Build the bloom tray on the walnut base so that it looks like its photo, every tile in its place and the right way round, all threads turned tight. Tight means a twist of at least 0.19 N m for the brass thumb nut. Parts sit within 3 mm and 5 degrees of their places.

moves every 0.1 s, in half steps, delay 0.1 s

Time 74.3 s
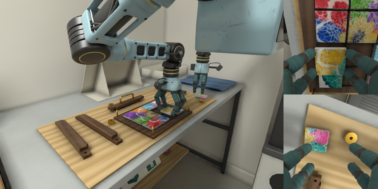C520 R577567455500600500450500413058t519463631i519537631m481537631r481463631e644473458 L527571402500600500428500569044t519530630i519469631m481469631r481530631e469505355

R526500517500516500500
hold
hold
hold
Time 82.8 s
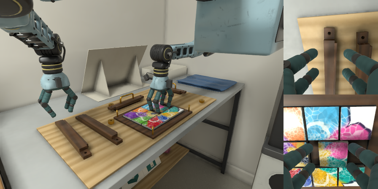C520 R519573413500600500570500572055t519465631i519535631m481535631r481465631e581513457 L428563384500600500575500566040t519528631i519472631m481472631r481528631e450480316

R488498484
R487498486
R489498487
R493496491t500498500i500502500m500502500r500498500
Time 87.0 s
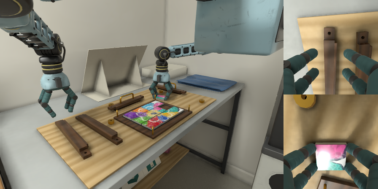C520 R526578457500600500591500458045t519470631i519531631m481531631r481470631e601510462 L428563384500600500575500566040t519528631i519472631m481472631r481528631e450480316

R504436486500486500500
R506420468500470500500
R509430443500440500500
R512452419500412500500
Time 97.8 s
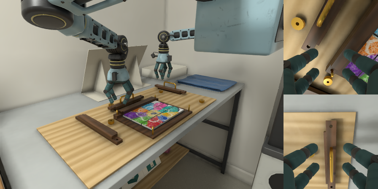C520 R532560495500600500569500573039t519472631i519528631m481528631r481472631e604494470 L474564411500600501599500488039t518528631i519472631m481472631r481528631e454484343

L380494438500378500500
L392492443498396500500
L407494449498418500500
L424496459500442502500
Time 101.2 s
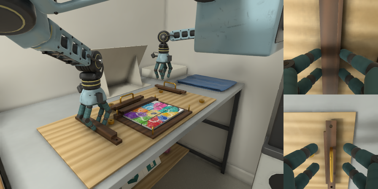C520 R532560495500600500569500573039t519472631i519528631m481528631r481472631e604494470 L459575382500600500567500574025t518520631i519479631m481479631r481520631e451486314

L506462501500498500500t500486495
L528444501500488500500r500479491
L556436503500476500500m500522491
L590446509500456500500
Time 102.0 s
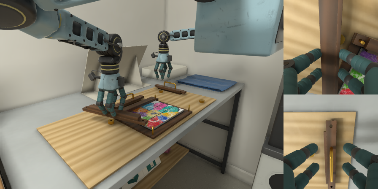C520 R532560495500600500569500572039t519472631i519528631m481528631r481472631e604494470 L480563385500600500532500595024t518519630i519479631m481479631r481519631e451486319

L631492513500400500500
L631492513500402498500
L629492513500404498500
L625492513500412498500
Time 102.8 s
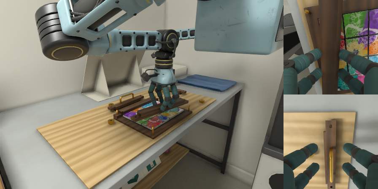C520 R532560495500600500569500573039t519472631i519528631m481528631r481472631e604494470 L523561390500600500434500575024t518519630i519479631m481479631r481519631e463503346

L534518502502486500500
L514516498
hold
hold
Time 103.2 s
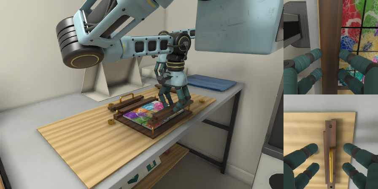C520 R532560495500600500569500573039t519472631i519528631m481528631r481472631e604494470 L529564391499600500428500569024t518519630i519479631m481479631r481519631e466506349

hold
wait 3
L498498496
hold
hold
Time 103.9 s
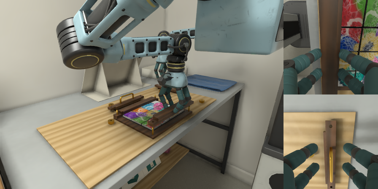C520 R532560495500600500569500573039t519472631i519528631m481528631r481472631e604494470 L529564391500600500428500569024t518519630i519479631m481479631r481519631e466506349

hold
L500500498
L498502498
L498504500
L498504498
L500504498t500487495i500523490
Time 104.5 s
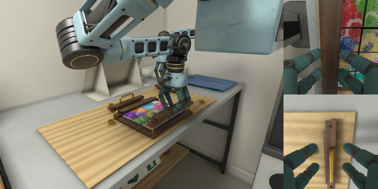C520 R532560495500600500569500573039t519472631i519528631m481528631r481472631e604494470 L529564391500600500428500569024t518519630i519479631m481479631r481519631e466506348

L500506498
L500510498
L500512496
L500512496
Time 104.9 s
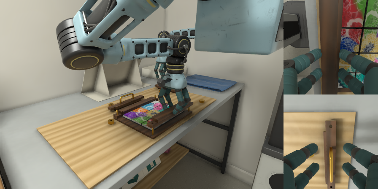C520 R532560495500600500569500573039t519472631i519528631m481528631r481472631e604494470 L529566391500600500428500569023t518519630i519479631m481479631r481519631e466506348

L500514496
L500514496500500498500
L500512496
L500512498
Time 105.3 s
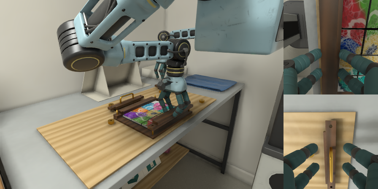C520 R532560495500600500569500573039t519472631i519528631m481528631r481472631e604494470 L529568391500600500428500569023t518519630i519479631m481479631r481519631e466507348

L500512498
L500512498
L500512498
L500512498
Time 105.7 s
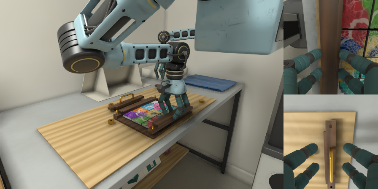C520 R532560495500600500569500573039t519472631i519528631m481528631r481472631e604494470 L529571391500600500428500569023t518519630i519479631m481479631r481519631e467508347

L500512496
L500512496
hold
L500504498
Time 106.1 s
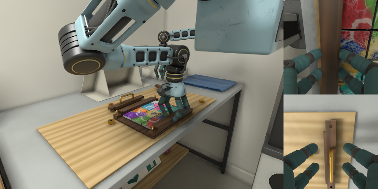C520 R532560495500600500569500573039t519472631i519528631m481528631r481472631e604494470 L529573391501600500428500569023t518519630i519479631m481479631r481519631e467509347

hold
hold
R509502489 Lt500490497i500517493m500517494r500484494
R519508478 Lt500497499i500506498m500506498r500494498
R530520465 Lt500501500i500499500m500499500r500501500
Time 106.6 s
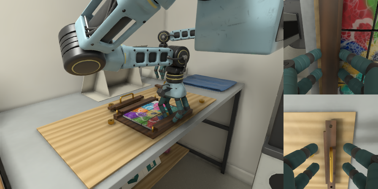C520 R532560495500600500569500573039t519472631i519528631m481528631r481472631e604494470 L529573391501600500428500569024t518519630i519479631m481479631r481519631e467509347

R537530460 L500496498
R537542460 L496480500t500502500i500498500m500497500r500502500
R530550467 L489462505500506502500t500504500i500496500m500496500r500505500
R521552476 L467452522500538502500t500507500i500494500m500494500r500507500
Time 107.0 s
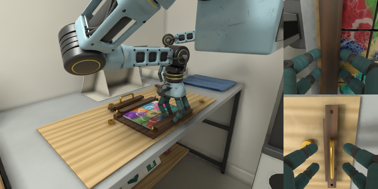C520 R538565489500600500569500573039t519472631i519528631m481528631r481472631e611494469 L529572391501600500428500569028t518521630i519477631m481477631r481521631e467509347

R512548485t500505500i500495500m500494500r500506500 L445454540500576500500i500496500m500496500
R505536493m500490500r500510500 L427464552500610500500m500498500
R502524496t500505500i500495500m500495500r500505500 L425474556500628500500
R500512496t500505500i500495500m500495500r500505500 L427482554500636500500
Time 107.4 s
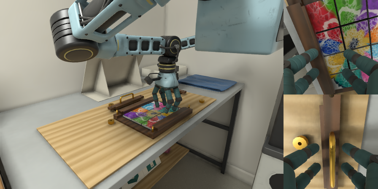C520 R541574486500600500569500572031t519476631i519524631m481522631r481478631e612497468 L519564398500600500467500594039t518528630i519472631m481472631r481528631e461498349

Rt500505500i500495500m500499500r500499500 L431486552500638500500t500500501
Rt500503499i500496499m500494499r500505499 L434486549500640500500
Rt500508497i500487495m500485495r500514495 L436486547502640500500
Rt500513494i500479491m500477491r500522491 L436486547502640500500
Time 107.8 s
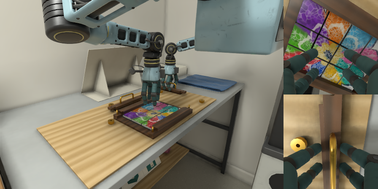C520 R541575486500600500569500573026t519479631i519521631m481521631r481479631e612497468 L507562407500600499548501588040t518528631i519472631m481472631r481528631e459489351

R500496498t500514494i500479491m500477490r500523490 L436486545502640500500
R500480496r500522491 L436486547502640500500
R501462492t500513496 L434486547502640500500
R497442471i500479492 L432486548502634500500
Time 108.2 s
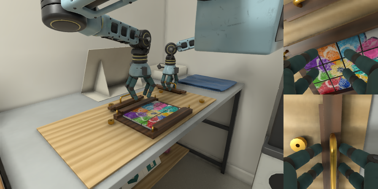C520 R541574486500600500569500573024t519480630i519520630m481520631r481480630e612496468 L496560416500600499597500523040t518528631i519472631m481472631r481528631e459484352

R492434445 L432486548502624500500
R486448412 L436488545502606500500
R483468387 L443488540502588500500
R483486373 L452490533502566500500
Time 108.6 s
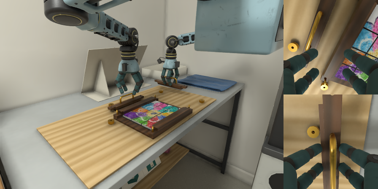C520 R540565478500600500569500572024t519480630i519520630m481520631r481480630e614494469 L486558424501600499591499459040t518528631i519472631m481472631r481528631e460482355

R483492369 L465492524502546502500
R483494369 L480494514502526502500
R483494369 L491496505
R483496373
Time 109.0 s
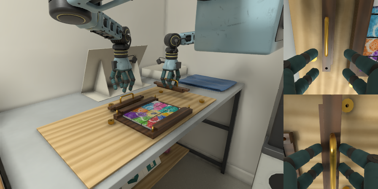C520 R537563457500600500569500572024t519480630i519520630m481520631r481480630e612497468 L479557429500600500573500432040t518528631i519472631m481472631r481528631e461481357

R482498377
R485500391
R488506410
R493514439
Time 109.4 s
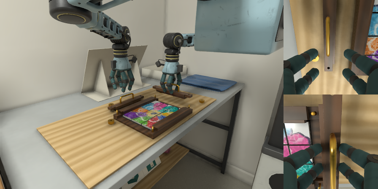C520 R534563436500600500569500572024t519480630i519520630m481520631r481480630e604503466 L478557429500600500572500431040t518528631i519472631m481472631r481528631e461481357

R496520465
R500516484
hold
hold
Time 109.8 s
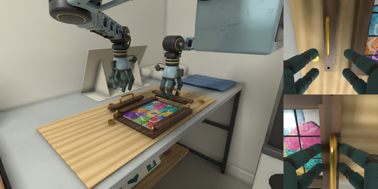C520 R533566428500600500569500572024t519480630i519520630m481520631r481480630e600507464 L478557429500600500572500431040t518528631i519472631m481472631r481528631e461481357

R500498498
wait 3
R502498500
hold
hold
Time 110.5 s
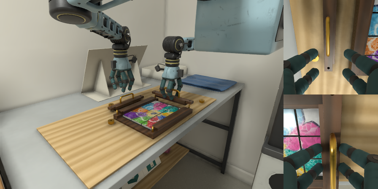C520 R533566428500600500569500573024t519480630i519520630m481520631r481480630e600507464 L478557429500600500572500431040t518528631i519472631m481472631r481528631e461481357

hold
R500500498
R500502498
R500504498
R500506496
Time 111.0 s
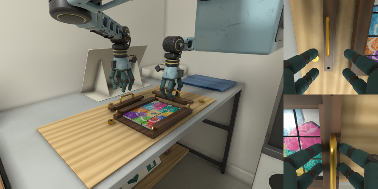C520 R533567428500600500569500572024t519480630i519520630m481520631r481480630e600507464 L478557429500600500572500431040t518528631i519472631m481472631r481528631e461481357

R500506496
R500508498
R500510498
R502512500
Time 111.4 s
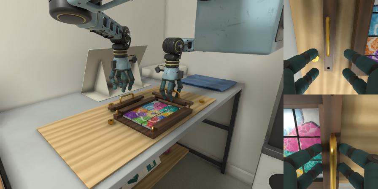C520 R533568428500600500569500573024t519480630i519520630m481520631r481480630e600508464 L478557429500600500572500431040t518528631i519472631m481472631r481528631e461481357

R502512500
R502512500
R500510498
R500510498
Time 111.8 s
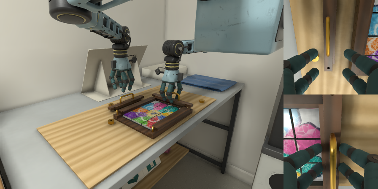C520 R533570428500600500569500572024t519480630i519520630m481520631r481480630e600508464 L478557429500600500572500431040t518528631i519472631m481472631r481528631e461481357

R500510498
R502512498
R502512498
hold
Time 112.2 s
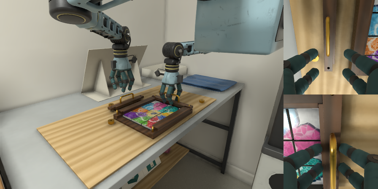C520 R533573428500600500569500572024t519480630i519520630m481520631r481480630e600509463 L478557429500600500572500431040t518528631i519472631m481472631r481528631e461481357

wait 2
R500502498t500506498i500489496m500488496r500511496
Rt500501500i500501500m500501500r500501500
Rt500498500i500502500m500502500r500498500
Rt500496500i500504500m500504500r500496500
Rt500496500m500503500r500496500
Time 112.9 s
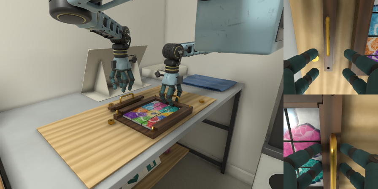C520 R533573428500600500569500572029t519478630i519523631m481523631r481478631e600509463 L478557429500600500572500431040t518528631i519472631m481472631r481528631e461481357

hold
Rt500498500i500502500m500503500r500498500
Ri500502500r500498500
Rt500499500
Rt500499500
R502488498 L505500505
R502470498 L516502516
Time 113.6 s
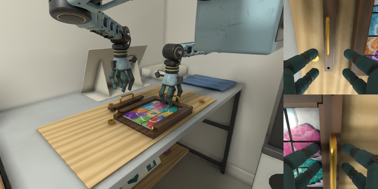C520 R533574428500600500569500573036t519474630i519526631m481527631r481474631e600509463 L478557429500600500572500431040t518528631i519472631m481472631r481528631e461481357

R502444498 L532506532
R504414500500496500500m500499500 L547510548
R523402509500472500500 L556512557500500500500
R554406520500434500500 L554512557
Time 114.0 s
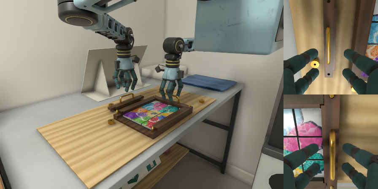C520 R533565428500600500568500573037t519474630i519526631m481527631r481474631e600507464 L483558434500600500572500431040t518528631i519472631m481472631r481528631e465483362

R581430532500398500500 L547510548
R594460537500378498500 L536506534
R589484545500370498500 L522502521
R574496555500368498500 L509500509
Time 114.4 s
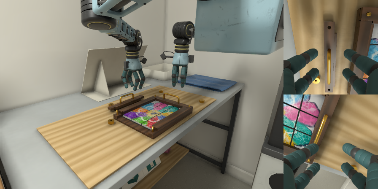C520 R545552433499600500525500597037t519473630i519526631m481526631r481474631e613495469 L491560443500600499572499431040t518528631i519472631m481472631r481528631e474485371

R566498568500368498500
R570500575500368498500 L500500498
R582514570502374498500
R594534553502384500500
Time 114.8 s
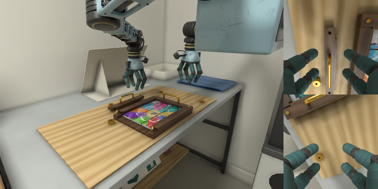C520 R559552446500600500440500580037t519473630i519526631m481526631r481474631e634481464 L492560445500600500572500431040t518528631i519472631m481472631r481528631e476485372

R592556519502410500500
R579568475500444500500
R556566454500474498500
R529552461
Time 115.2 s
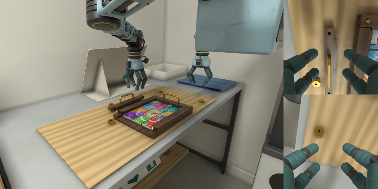C520 R574562448499600500409499541037t519473630i519526631m481526631r481474631e643475458 L492560445500600500572500431040t518528631i519472631m481472631r481528631e476485372

R511534479
R503516492
hold
hold
